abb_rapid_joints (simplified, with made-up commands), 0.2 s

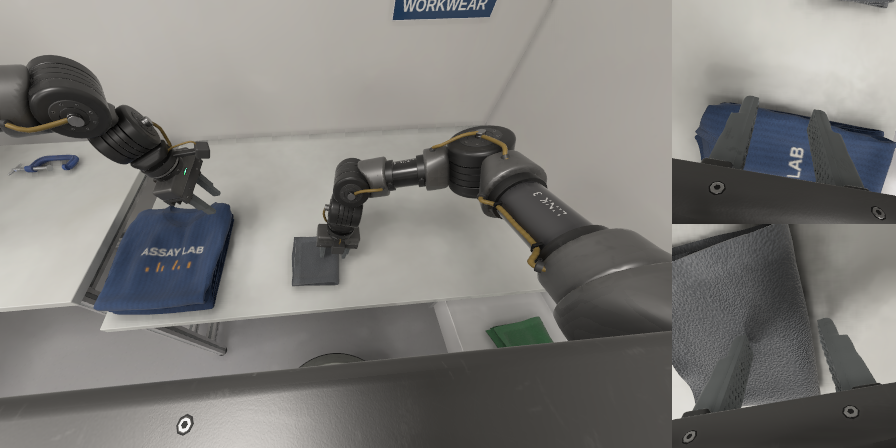R joints 77 8 -107 90 -63 -12 -7, 469 -27 800, 0 14 -99, -6 -99 -14, 54. L joints 108 45 -114 109 -59 9 59, 528 258 1002, 11 -26 -96, -99 8 -14, 41. Torso joints 767. Base. Head -5 55. Camera 122 -6 1452, 57 -5 -82, -9 -100 0
T_ROB_R: MoveAbsJ [77.0,8.4,-106.5,90.0,-63.3,-11.5,-7.0], v10, fine, tool0;
T_ROB_R: g_MoveTo 53.7;
T_ROB_L: MoveAbsJ [107.6,45.2,-113.6,109.1,-58.9,9.3,59.0], v10, fine, tool0;
T_ROB_L: g_MoveTo 40.9;
Set_torso [767.4];
Set_base [0.0,0.0,0.0];
Set_head [-4.9,55.1];

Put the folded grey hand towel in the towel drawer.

T_ROB_R: MoveAbsJ [75.2,8.1,-107.5,87.9,-61.6,-12.5,-8.8], v100, fine, tool0;
Set_head [-4.8,55.0];
